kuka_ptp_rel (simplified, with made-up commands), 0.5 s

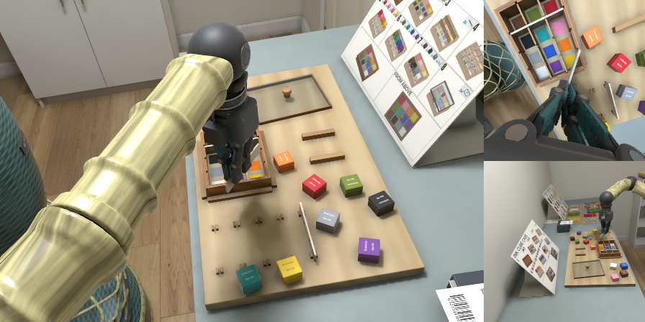R joints 133 63 60 119 110 89 10, 605 -319 117, 0 0 -100, 66 -75 0, 2. Torso joints 444. Camera 499 -866 691, 15 69 -71, 95 -30 -10

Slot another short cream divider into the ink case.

PTP_REL {A1 -0.29, A2 -8.36, A3 -1.34, A4 1.77, A5 2.34, A6 -6.65, A7 37.74}
GRIP(0.0)
